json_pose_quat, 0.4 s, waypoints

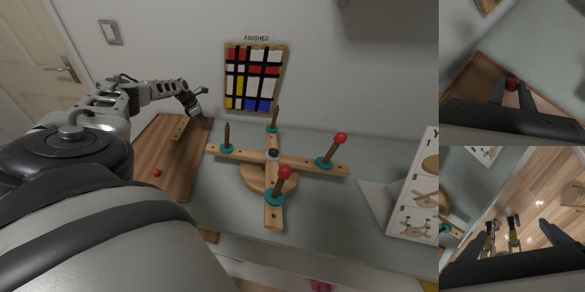R 363 -178 269, 0 0 -100, 0 -100 0, 110. L 472 606 48, 42 -21 -88, -44 -90 0, 27. Base. Head 49 41. Camera 95 64 470, 49 57 -66, 76 -65 0
{"right": {"position": [0.363, -0.178, 0.269], "rotation": [0.000, -1.000, 0.000, 0.000], "gripper": 0.110}, "left": {"position": [0.472, 0.606, 0.048], "rotation": [0.056, 0.945, -0.221, 0.236], "gripper": 0.027}, "base": [0.000, 0.000, 0.000], "head": [0.859, 0.721]}

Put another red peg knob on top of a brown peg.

{"left": {"position": [0.492, 0.557, 0.146], "rotation": [0.067, 0.931, -0.273, 0.232], "gripper": 0.000}}
